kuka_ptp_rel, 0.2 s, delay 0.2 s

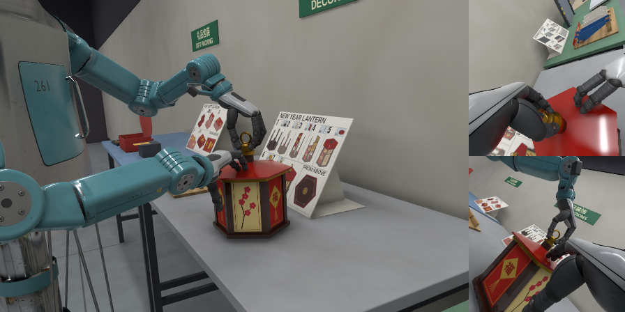R joints 20 11 -45 89 53 -21 -31, 455 85 148, 33 54 -78, 47 62 63, 96, tips 15 -12 123, 21 101 125, 4 106 126. L joints 46 40 -47 108 40 -76 31, 503 179 227, 0 1 -100, -95 31 0, 19, tips 16 -29 124, 22 -62 125, 4 -64 125. Torso joints 458. Base. Camera 451 -769 385, 2 98 -19, 100 -4 -7

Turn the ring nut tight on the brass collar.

R: GRIP(86.0)
R: SET_index({index_x -0.3, index_y -0.9, index_z -0.4})
L: PTP_REL {A1 4.19, A2 -2.39, A3 -0.77, A4 -11.10, A5 17.36, A6 -4.19, A7 -30.90}
L: GRIP(4.1)
